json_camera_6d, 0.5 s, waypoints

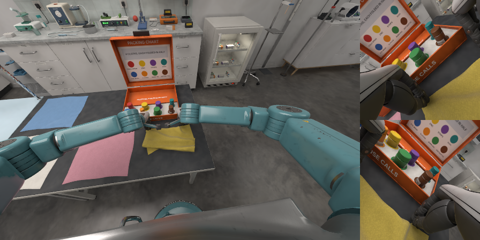R 7 19 634, 0 62 79, -14 -78 61, 0, tips 15 46 123, 22 49 125, 5 45 124. L -163 41 617, 0 62 79, 14 78 -61, 0, tips 12 -45 123, 21 -46 124, 3 -47 123. Base. Head -8 52. Camera 525, 0 -62 -79
{"right": {"position": [0.007, 0.019, 0.634], "rotation": [-0.990, 0.109, -0.085, -0.138, -0.780, 0.610], "gripper": 0.000, "thumb": [0.015, 0.046, 0.123], "index": [0.022, 0.049, 0.125], "middle": [0.005, 0.045, 0.124]}, "left": {"position": [-0.163, 0.041, 0.617], "rotation": [0.991, -0.109, 0.084, 0.137, 0.779, -0.612], "gripper": 0.000, "thumb": [0.012, -0.045, 0.123], "index": [0.021, -0.046, 0.124], "middle": [0.003, -0.047, 0.123]}, "base": [0.000, 0.000, 0.000], "head": [-0.139, 0.907]}

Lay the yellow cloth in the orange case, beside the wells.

{"right": {"position": [0.007, 0.016, 0.631], "rotation": [-0.990, 0.109, -0.085, -0.139, -0.780, 0.611], "gripper": 0.042, "thumb": [0.016, 0.018, 0.125], "index": [0.022, 0.076, 0.126], "middle": [0.005, 0.077, 0.126]}, "left": {"position": [-0.163, 0.036, 0.614], "rotation": [0.990, -0.109, 0.085, 0.138, 0.780, -0.611], "gripper": 0.044, "thumb": [0.016, -0.016, 0.124], "index": [0.022, -0.079, 0.125], "middle": [0.004, -0.079, 0.126]}, "base": [0.000, 0.000, 0.000], "head": [-0.139, 0.907]}
